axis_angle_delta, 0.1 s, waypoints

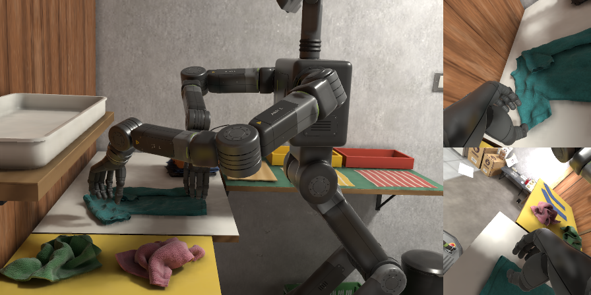R 317 92 870, 0 -5 -100, -1 100 -5, 30, tips 15 25 124, 21 69 125, 4 69 125, -13 70 122, -28 72 109. L 567 167 875, 0 0 -100, -58 81 0, 36, tips 15 -21 124, 21 -72 125, 4 -72 125, -12 -73 122, -28 -75 109. Base. Camera 391 1409 1283, -9 -97 -20, -100 8 5

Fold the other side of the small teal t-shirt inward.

right position: 0.1 0.0 0.0; rotation: 0.89 -0.45 -0.12 0.3; gripper: 3.0; thumb: 0.0 0.0 0.0; middle: 0.0 0.1 0.0; ring: 0.0 0.1 0.0; little: 0.0 0.0 0.0
left position: 0.0 0.0 0.0; gripper: 3.6; thumb: 0.0 0.0 0.0; index: 0.0 0.0 0.0; middle: 0.0 0.0 0.0; ring: 0.0 0.0 0.0; little: 0.0 0.0 0.0
base: 0.0 0.0 0.0
